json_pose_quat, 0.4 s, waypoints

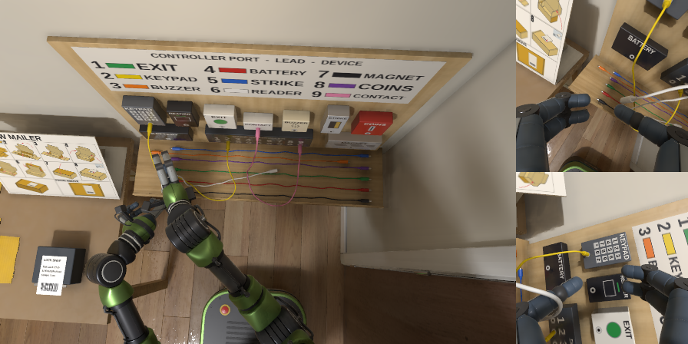R 625 241 327, 88 45 -14, 20 -9 98, 48, tips 0 -33 130, 12 32 131, -12 32 131. L 526 308 203, 68 16 -72, 41 -89 19, 30, tips 0 24 130, 12 -23 130, -12 -23 131. Base. Camera 394 -37 1268, 22 3 -98, 5 -100 -2
{"right": {"position": [0.625, 0.241, 0.327], "rotation": [0.297, 0.447, 0.608, 0.585], "gripper": 0.048, "thumb": [0.000, -0.033, 0.130], "index": [0.012, 0.032, 0.131], "middle": [-0.012, 0.032, 0.131]}, "left": {"position": [0.526, 0.308, 0.203], "rotation": [0.010, 0.897, 0.231, 0.376], "gripper": 0.030, "thumb": [0.000, 0.024, 0.130], "index": [0.012, -0.023, 0.130], "middle": [-0.012, -0.023, 0.131]}, "base": [0.000, 0.000, 0.000]}

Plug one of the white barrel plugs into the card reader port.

{"right": {"rotation": [0.296, 0.448, 0.608, 0.585], "thumb": [0.000, -0.034, 0.130]}, "left": {"position": [0.500, 0.255, 0.167], "rotation": [-0.008, 0.874, 0.016, 0.486], "thumb": [0.000, 0.024, 0.129], "middle": [-0.012, -0.022, 0.131]}}
